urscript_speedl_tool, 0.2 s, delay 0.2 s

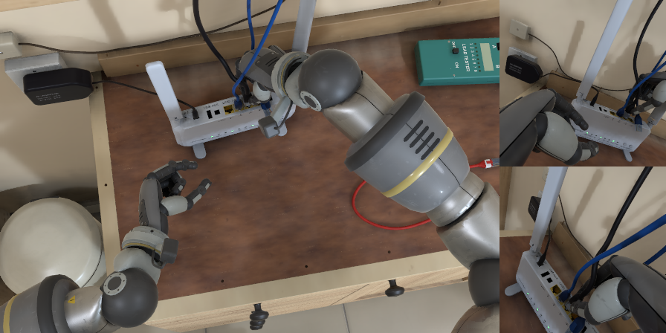R 0 805 354, -13 99 -7, -61 -3 79, 0, tips 12 33 104, 13 48 106, 5 38 52, -9 36 47, -18 35 43. L -76 823 237, 73 42 54, 59 0 -81, 10, tips 12 -24 105, 13 -55 106, 5 -36 62, -8 -34 55, -18 -32 50. Camera 916, 0 96 29, 100 0 0

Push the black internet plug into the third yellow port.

speedl(in_tool([-0.001, 0.000, 0.008, 0.00, 0.00, 0.00]), a=5) # right
rq_move(255) # right
set_thumb([0.000, 0.000, 0.000]) # right
set_index([0.000, 0.000, 0.000]) # right
set_middle([0.000, 0.000, 0.000]) # right
set_ring([0.000, 0.000, 0.000]) # right
set_little([0.000, 0.000, 0.000]) # right
speedl(in_tool([0.000, 0.000, 0.000, 0.00, 0.00, 0.00]), a=5) # left
rq_move(224) # left
set_thumb([0.000, 0.000, 0.000]) # left
set_index([0.000, 0.000, 0.000]) # left
set_middle([0.000, 0.000, 0.000]) # left
set_ring([0.000, 0.000, 0.000]) # left
set_little([0.000, 0.000, 0.000]) # left
